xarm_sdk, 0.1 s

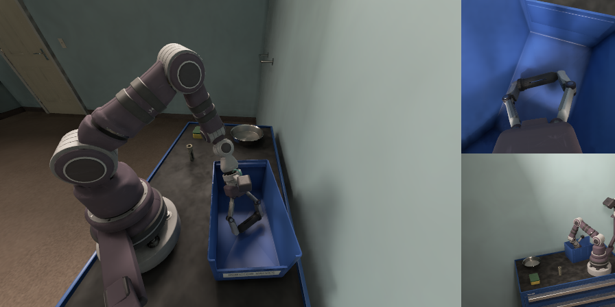R 209 -147 35, -7 -59 -80, -100 7 4, 66. Camera 54 -273 399, 49 61 -62, 78 -62 0
arm.set_servo_cartesian([208.8, -147.0, 34.9, 177.1, -36.7, -92.1])
arm.set_gripper_position(613)

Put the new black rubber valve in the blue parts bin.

arm.set_servo_cartesian([207.7, -150.0, 22.9, 177.5, -36.3, -92.3])
arm.set_gripper_position(535)
